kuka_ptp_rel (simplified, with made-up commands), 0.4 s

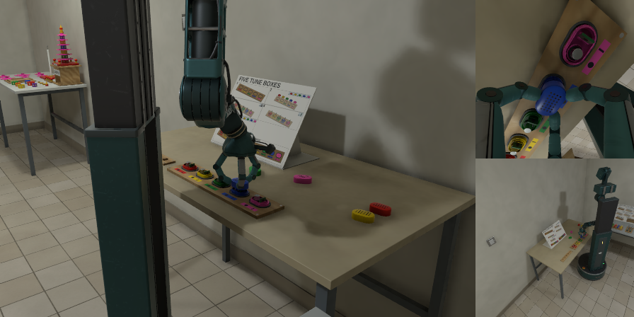R joints -87 -26 108 -31 -60 -123, 133 171 36, -3 -6 -100, -76 -64 6, 41, tips 0 -31 136, 23 14 136, -24 14 136. Torso joints 810. Base. Camera 162 -935 495, -2 95 -32, 100 3 0

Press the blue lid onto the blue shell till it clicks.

PTP_REL {A1 -0.09, A2 0.62, A3 -2.83, A4 -0.73, A5 1.82, A6 1.43}
GRIP(25.5)
